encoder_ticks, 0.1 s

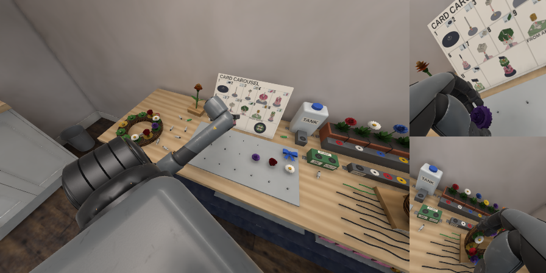R joints 30 79 2 126 74 -93 43, 520 -312 419, 0 0 -100, 100 0 0, 96, tips 17 -13 122, 29 106 123, 6 107 125, -18 107 121. L joints 2 23 -3 118 -4 -92 47, 514 370 134, 0 -1 -100, -77 -64 0, 35, tips 16 -22 123, 26 -74 124, 6 -72 124, -13 -42 57. Torso joints 718. Base. Head 45 50. Camera 105 54 649, 46 46 -76, 71 -71 0
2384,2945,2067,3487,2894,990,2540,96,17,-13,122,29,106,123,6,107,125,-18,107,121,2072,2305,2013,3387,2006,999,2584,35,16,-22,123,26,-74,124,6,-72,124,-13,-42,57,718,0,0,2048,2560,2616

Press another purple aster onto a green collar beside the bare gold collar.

2384,2945,2067,3488,2893,990,2540,96,17,-13,122,29,106,124,6,107,125,-18,107,121,1997,2321,2084,3439,2054,1025,2533,20,18,-37,120,25,-65,123,6,-66,122,-13,-41,58,718,0,0,2048,2559,2616
